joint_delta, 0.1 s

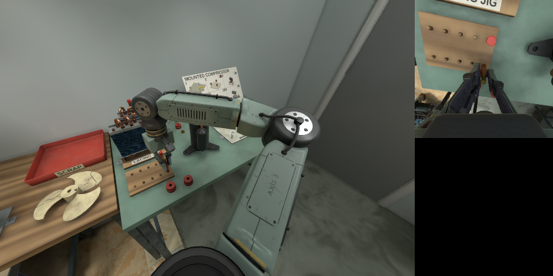R joints 50 109 -76 118 114 -92 37, 617 93 71, 0 1 -100, 55 -83 -1, 14. Torso joints 592. Base. Head -9 39. Camera 241 -13 483, 77 -12 -63, -15 -99 0

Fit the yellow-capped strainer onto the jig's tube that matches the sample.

R488525530468533474526496
